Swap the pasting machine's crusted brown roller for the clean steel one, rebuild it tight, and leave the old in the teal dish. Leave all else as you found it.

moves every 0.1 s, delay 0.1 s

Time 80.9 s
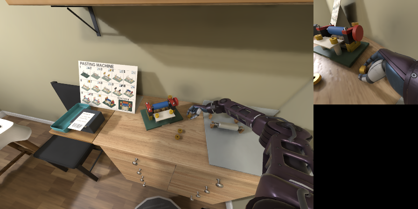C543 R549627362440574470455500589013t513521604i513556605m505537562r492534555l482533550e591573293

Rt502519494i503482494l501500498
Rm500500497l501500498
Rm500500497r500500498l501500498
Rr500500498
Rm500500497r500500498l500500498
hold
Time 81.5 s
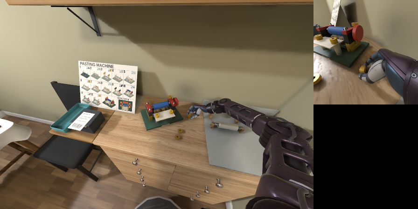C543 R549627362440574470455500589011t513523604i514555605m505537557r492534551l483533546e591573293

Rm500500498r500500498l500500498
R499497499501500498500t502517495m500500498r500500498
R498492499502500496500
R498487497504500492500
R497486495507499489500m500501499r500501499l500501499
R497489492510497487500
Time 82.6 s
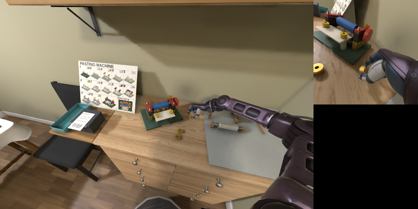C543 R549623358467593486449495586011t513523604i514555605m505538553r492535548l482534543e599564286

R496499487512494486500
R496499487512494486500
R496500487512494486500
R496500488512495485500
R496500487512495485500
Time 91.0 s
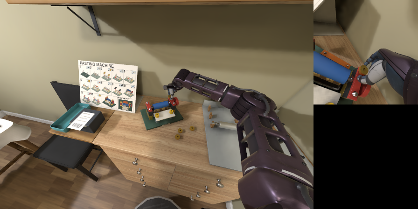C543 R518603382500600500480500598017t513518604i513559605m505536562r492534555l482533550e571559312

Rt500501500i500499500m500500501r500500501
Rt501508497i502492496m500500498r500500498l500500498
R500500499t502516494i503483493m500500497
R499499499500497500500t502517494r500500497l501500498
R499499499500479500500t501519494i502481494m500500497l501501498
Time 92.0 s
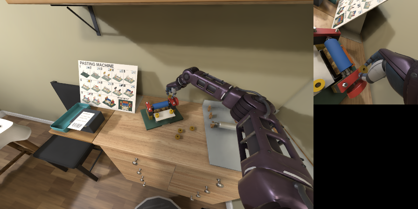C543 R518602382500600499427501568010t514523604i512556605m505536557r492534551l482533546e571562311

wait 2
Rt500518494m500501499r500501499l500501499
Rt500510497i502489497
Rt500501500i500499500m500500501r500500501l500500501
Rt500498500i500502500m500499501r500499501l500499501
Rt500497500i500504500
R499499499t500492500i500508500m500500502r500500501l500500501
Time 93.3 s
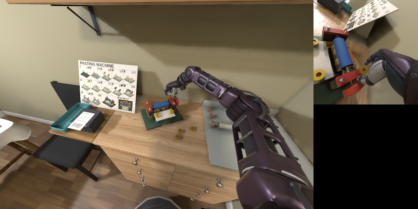C543 R518602382499600500418499557024t514514604i512565605m506536560r491534553l482533546e570563312

Rt498498500r500500502l500500501
Rm500500501l500500501
Rt498497501l500500501
Rl501500501
Rl501500501
R500500500t497497500l500500501
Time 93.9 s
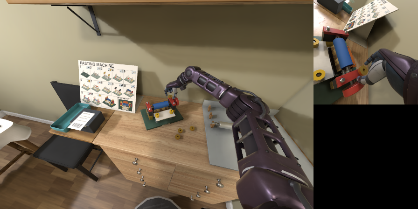C543 R518602382499600500418499557025t513514605i512565605m505536562r492534555l482533548e570563312

R501500507500501499500l500500501
R502501515500503499500l500500501
R496500519500503500500
R490499518500503500500
R483499510500503500500
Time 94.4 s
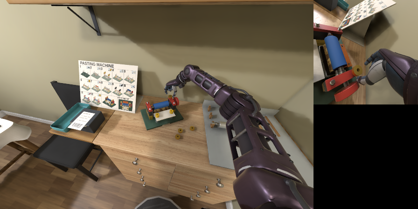C543 R518603388499600499420500560026t512512605i512565605m505536562r492534555l482533549e565563315

R480498502501504500500t500501500l500500501
R483498495501504500500t501502500
R486499492501504500500t504504500e504497499
R490499489500504500500t508503500
R494499486500504500500t511501500
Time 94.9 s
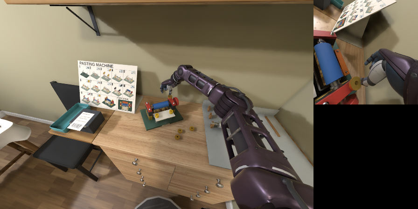C543 R510603388500600500424500565023t505515604i512565605m505536562r492534555l482533550e559562316

R501499485500504500500t511497501
R508500486500504500500t509493501
R513501491499504500500t505491501
R515502496499504500500t501490501
R513502501500504500500t497489501
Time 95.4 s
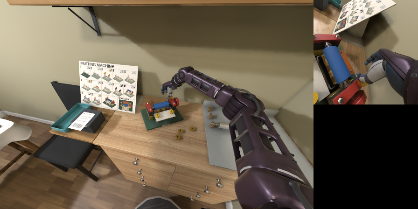C543 R513603384500600500428500570020t520518604i512565605m505536562r492534555l482533550e567562314

R511501505500504500500t495491501
R507500509500503500500t493494500
R502500512500503500500t492499500
R496500512500503500500t491503500
R492499511500504500500t491507500
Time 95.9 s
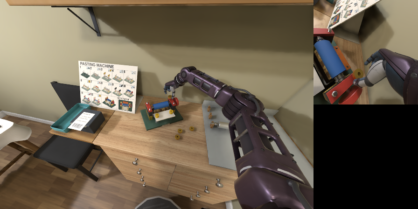C543 R516603388500600499433500574036t517503604i512565605m505536562r492534555l482533550e566562314

R488499507501504500500t494511500
R486499503501504500500t498513500
R487499497500503500500t503514500
R489499491500503500500t507512500
R493499487500504500500t509508500
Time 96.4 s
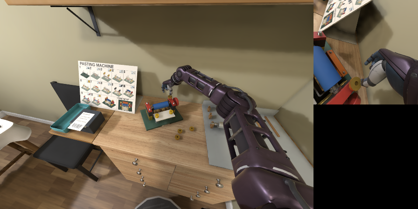C543 R512603390500600500437500578023t504515603i512565605m505536562r492534555l482533550e561561315

R498499485500504500500t510501501
R505500486500504500500t509495501
R509501488500504500500t507491502e516496493
R513501492500504500500t503488502e514496494
R514501497500504499500t499485502
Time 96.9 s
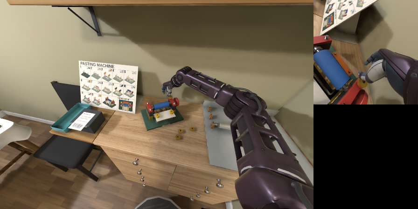C543 R513603385499600500442499582013t519525603i512565605m505536562r492534555l482533550e567561313

R514501503499504499500t495484502
R512501508499504500500t492485501
R507501512500504500500t491491500
R500501513501503500500t490499500
R493500511501503500500t489505500
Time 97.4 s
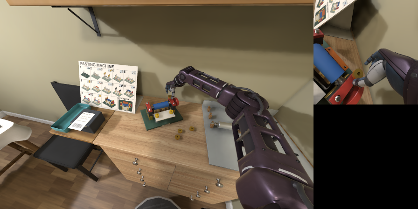C543 R517603388500600499448500586037t518502604i512565605m505536562r492534555l482533550e568560313

R490499509500504500500t491509500
R488499505500504500500t495513500
R487499500500504500500t501514500
R488499494501503500500t505513500
R491499489500504500500t509510501
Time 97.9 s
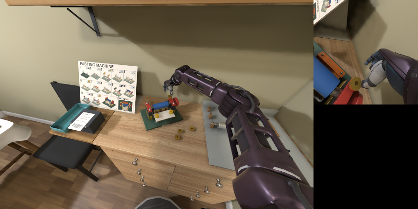C543 R514603391500600500454500589027t501511603i512565605m505536562r492534555l482533550e562560315

R495500485500504500500t512505501
R500500484500504500500t513499502
R506501485500504500500t512492502
R511501489500504500500t508487502
R514502494499504500500t503484502
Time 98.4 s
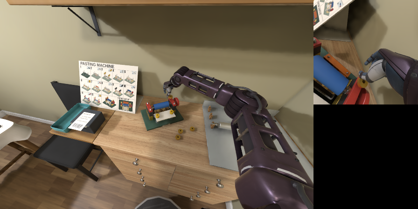C543 R514602386500600500459499591011t518527603i512565605m505536562r492534555l482533550e567559314

R515502500499504500500t497483502
R512501506500504499500t495485501
R509501510500504499500t490490500
R503500512500504500500t489498500
R497500513500503500500t488505500
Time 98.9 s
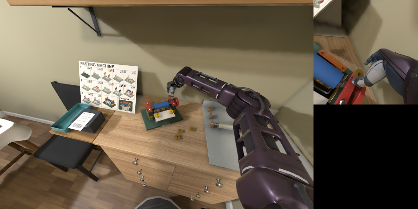C543 R519603388500600500466500594037t520502604i512565605m505536562r492534555l482533550e568559313

R492499511501503500500t491509500
R489500508501504500500t495512500
R487499502500504500500t501514500
R486499495500504500500t505512500
R487499488500504500500t509507501
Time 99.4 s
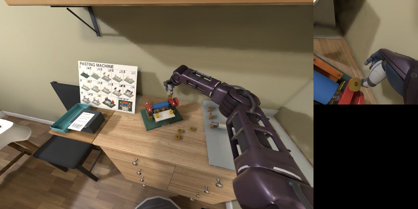C543 R515603392500600500471500596024t504515603i512565605m505536562r492534555l482533550e563559315

R489500482500504500500t509500501
R496500478500504500500t507495502e513496495
R505500478500504500500t504493501
R513499483500504500500t500495500
R517500489500503500500
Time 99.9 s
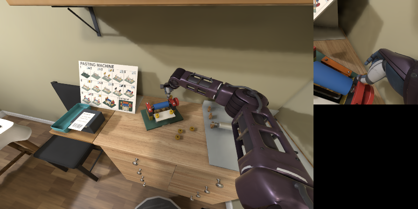C543 R514603384500600500478500598022t515516605i512565605m505536562r492534555l482533550e567558314

R512500494500502500500t498498500
hold
hold
R499499499
hold
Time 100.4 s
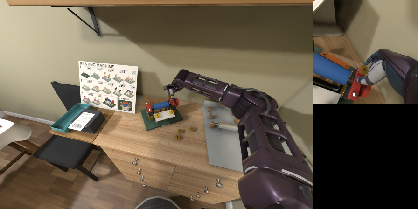C543 R518603382500600500481500598025t513513604i512565605m505536562r492534555l482533550e572558311

hold
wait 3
R499498499500502499500t500503500i501498500
R499498499499503499500t500509499i501492499m500500499r500500499l501500499
Rt499510500i500490500m500501500r500499500l501500500
Rt500511500i500489500
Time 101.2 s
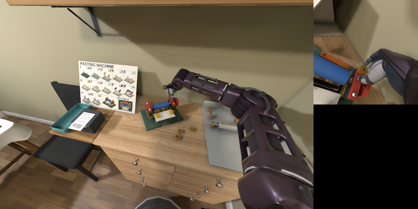C543 R518603382500600499483501599017t513518604i513560605m506536562r492534555l482533550e571558312

Rt500503500i500496500m500500501
Rt501507498i501493498m500500499r500501499l500500499
Rt501514495i502486495m500500497r500500497l500500498
R499499499501497500500t502519494i503483494
R499499499500483500500m500500497r500500498l500500498
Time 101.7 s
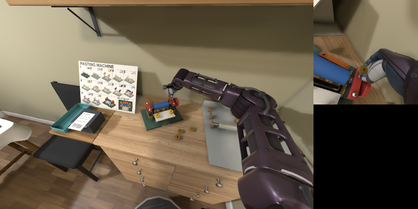C543 R518603382500600499483501599011t513523604i513555605m506537560r492534554l482533549e571558312

R499499498500466500500t502520494i503481494m500500497r500500498l501500498
R500499499500456500500i502481493r500500498
R500499499501455501500m500500497r500500498l500500498
R499499500501454501500
R499499499501454500500m500500498r500500498l500500498
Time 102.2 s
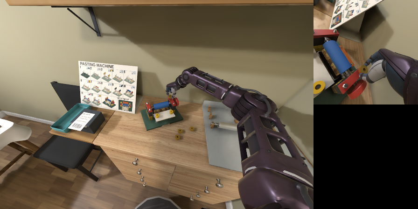C543 R518603382500600499430501571010t512524604i513556605m506537556r492533551l482533546e572560311

R499499499501454500500m500500498r500501498
R499499499500457500500e456495516
R499497499500471500500
R499495499
R500495498501497499500m500501499r500501499l500501499
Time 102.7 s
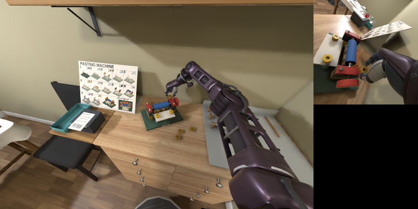C543 R518602382500600499401500514010t513523604i513555605m506537554r492534549l482533544e557561317

hold
R500499499
hold
Rr499501499l500501499
hold
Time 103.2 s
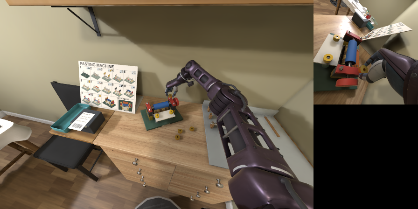C543 R518601382500600499401500513011t513523604i513555605m506538553r492535548l482534543e556560318

hold
R499494498e502493500
R500489497e506490498
R505486488500503500500e526490491
R511488476500505500500e545493484
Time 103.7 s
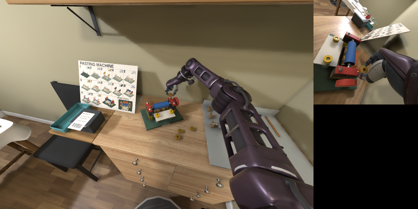C543 R519598381501600500401501513011t513523604i513555605m506538553r491536547l482535542e557557317

R518491462500507500500e560495473
R522497452500509501500
R523498447500510501500
R523499446500510501500
R523499446499510500500
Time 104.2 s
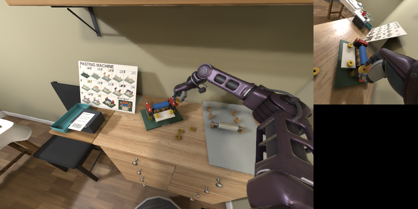C543 R528596361500600501404500527011t513523604i513555605m506538553r491536547l482535542e583556304

R524500448499510500500
R524505449499511500500
R523513451500511501500
R518527460499508500500
R512540471499504500500
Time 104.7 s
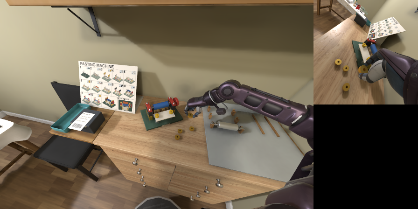C543 R540600337500600501410499545011t513523604i513555605m506538553r491536547l482535542e603556280

R506546485
R502546494
R500540499
R499532500
R499523499
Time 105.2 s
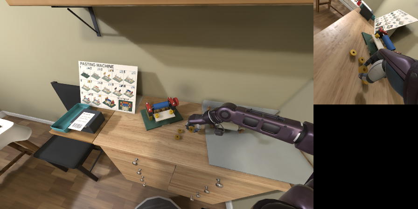C543 R543621331500600500411500546011t513523604i513555605m506538553r491536547l482535542e606560274

R499515499
R499510499
R499507500t502515495i502486495
R499504500t501505499i501495499
Rt500499500i500501500
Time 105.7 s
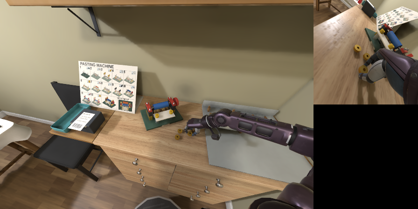C543 R543628331500600500411500546011t513523604i513556605m506538553r491536547l482535542e605562276

R499500499t500497500i500503500
Rt500495500i500505500
Rt500490500i500509500m500499504r500500503l500499503
Rt500493500i500506500m500498506r500499503
Rm500499506r500498506l501498505
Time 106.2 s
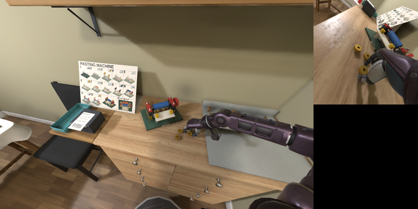C543 R543628331500600500411500546023t513515605i513564605m506537555r491536549l481535544e605563276

Rm500500505r500500503l500500503
Rm500500504r500500503l500500502
Rl500500501
Rr500500502
Rl501500501
Rr500500501
hold
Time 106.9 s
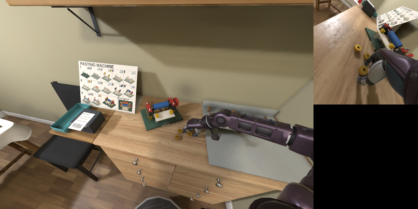C543 R543628331500600500411500546025t513513604i513565605m506536562r491535555l482534549e605563276

Rr500499501l500500501
hold
Rl500499501
R499500500
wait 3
R498495500
R498488500
R499477500
R499466500
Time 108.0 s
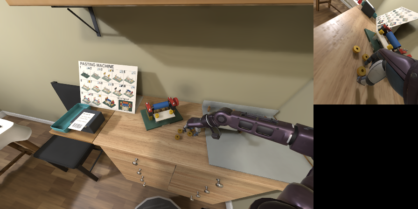C543 R543625331500600500411500546025t513513604i513565605m506536562r491534556l482533550e606562275

R497455500
R494449502500501500500
R487452506500503500500
R478460511500505500500e493491517
R468472516500510500500e487492528
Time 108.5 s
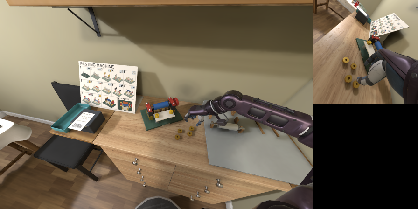C543 R539603333500600500413500549025t513513604i513565605m506536562r491534556l482533550e606558275

R461483520500516500500
R455492524500519500500
R451497526500519500500
R448500527500519500500
R448501527500519500500
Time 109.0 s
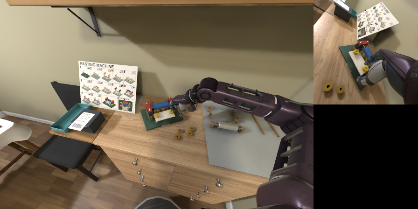C543 R519597344500600500429500571025t513513604i513565605m506536562r491534556l482533550e595556292

R448501527500519500500
R449500527500519500500
R453500524501517500500e450497531
R458501521501516500500
R466501517501513500500
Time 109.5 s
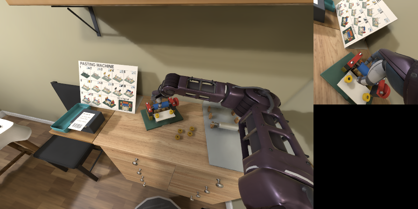C543 R495597357500600499455501589025t513513604i513565605m506536562r491534556l482533550e571555312

R474502513500510500500
R483503508500507500500
R490504504
R496503501
hold
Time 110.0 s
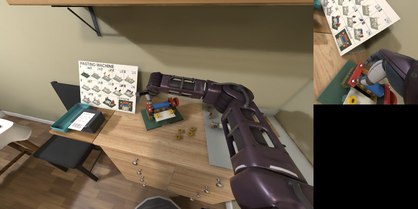C543 R485598363500600499467501594025t513513604i513565605m506536562r491534556l482533550e557556317

hold
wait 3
Rt500498501i501504501m499500504
Rt500491501i502512502m499504519
Rt500483500i504516501m499523536
Rt500480498i505517498m499544536
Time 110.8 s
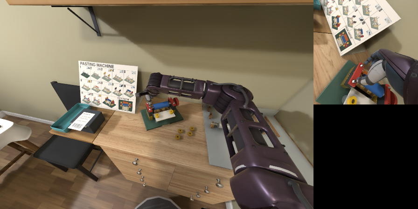C543 R485599363500600500467500594031t513510605i514571606m505536569r491534556l482533550e557556317

Ri505512497m499546521
Rm502529505
Rm502514500
hold
hold
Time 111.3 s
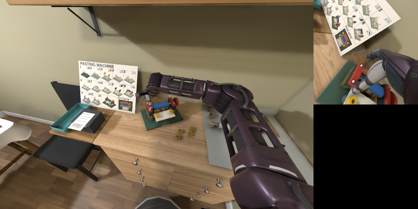C543 R485599363500600500467500594081t513490603i520589604m505587605r491534556l482533550e557556317

Rm500501500
R499501499
R499505498
R499509498501500499500e500493501
R499513498e500495500
R499513498
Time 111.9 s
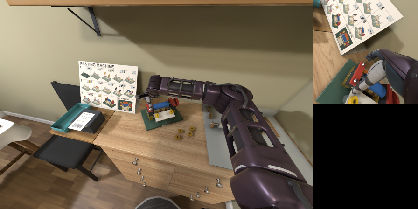C543 R485602363501600500467500594081t512490603i520589604m506589605r491534556l482533550e557556317

R500513498
R500508499
R500504499
R499501499
hold
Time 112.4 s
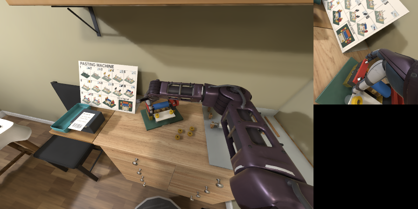C543 R485606363501600500467500594081t512490603i520589604m506589605r491534556l482533550e557557317

Rt500509501i500490501m500492500
Rm500488500
Rt500507501i500492501m500489500
Rt500502501i500497501m499500500
Rt500511502i500494501m500498500r500500499l501500499
Rt501521501i500490501m500493500r500500497l501500498
Rt501525500i499487501m500489500
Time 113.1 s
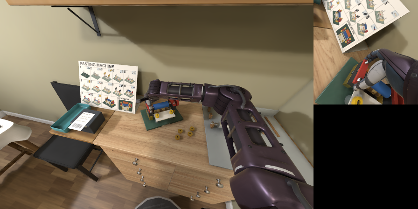C543 R485606363501600500467500594073t512496605i520581605m505582605r491534555l482533550e557557317

Rl501500498
Rr500500498l501500498
Rr500500498
Rr500500498l500500498
hold
R499496499r500500498l500500498
R499491499
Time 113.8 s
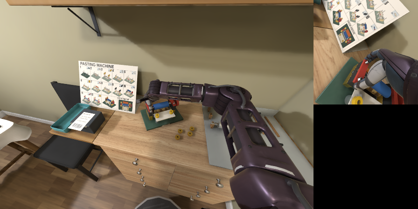C543 R485606363501600500467500594071t513498605i520581605m505581605r492533551l482533545e557557317

R500483499
R502476499r500501498l500501499
R515477501
R533486504500501500500e528492490
R548493508e538496485
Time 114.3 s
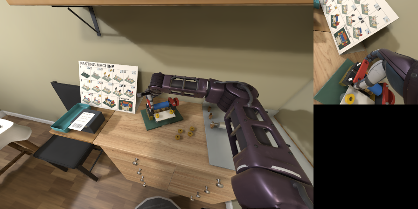C543 R490598363501600500467500594071t513498605i520581605m505581605r492534548l482534544e559553317

R554497509500501500500e540499482
R555498509e538499480
R554499508500501500500
R554499508
R554498509500501500500
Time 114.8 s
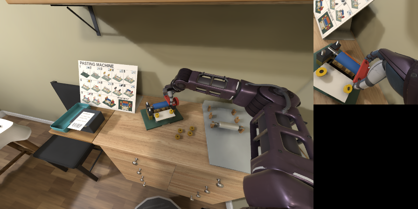C543 R516596368500600500468500595071t513498605i520581605m505581605r492534548l482534544e577552308

R555499509500501499500
R555499509
R554503508501502500500e521500480
R552510508
R544523507
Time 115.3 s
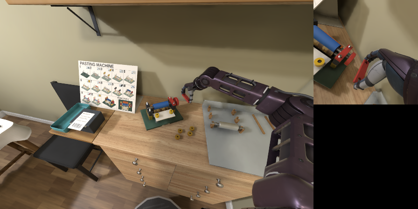C543 R544598373500600500470500595071t513498605i520581605m505581605r492534548l482534544e590554298

R534536505500501499500
R520543503
R508544501
R500539499
R499533498
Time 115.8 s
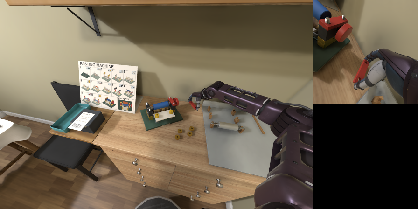C543 R556617375501600500471500596071t513498605i520581605m505581605r492534548l482534544e593560294

R499523499
R499516499
R499511499
R499508499t500521501i500488501m500490500r500501500l500501499
R499505499t500509501i500495501m500496500
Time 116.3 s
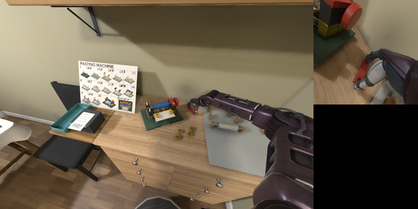C543 R556627376501600500471500596071t513498605i520581605m505581605r492534548l482534544e592565295

Rt500499500i500501500m500501500r500499500l500499500
Rt500498500i500503500m500503500r500499500l500499501
Rt500496500i500505500m500505500
Rt500493499i500507499m500507500r500500502l500500502
Rr500501504l501500503
